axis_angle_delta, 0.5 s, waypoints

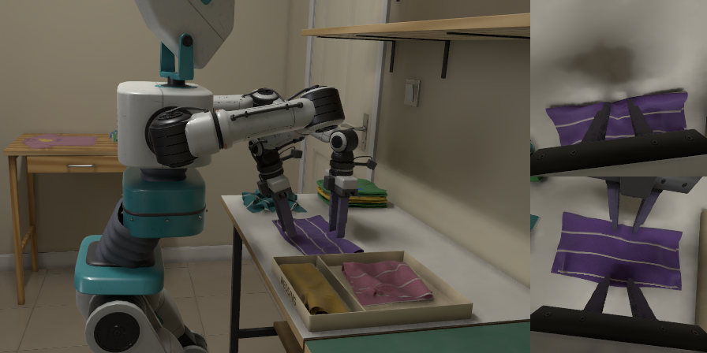R 383 35 29, 33 1 -94, 4 -100 0, 40. L 528 43 18, -1 0 -100, 4 -100 0, 40. Base. Camera -40 -1312 513, 24 94 -23, 97 -24 5

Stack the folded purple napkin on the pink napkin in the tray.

right position: 0.0 0.0 0.1; rotation: 0.07 -0.53 -0.85 0.2
left position: 0.0 0.0 -0.4; rotation: -0.10 -0.17 -0.98 0.4
base: 0.0 0.0 0.0
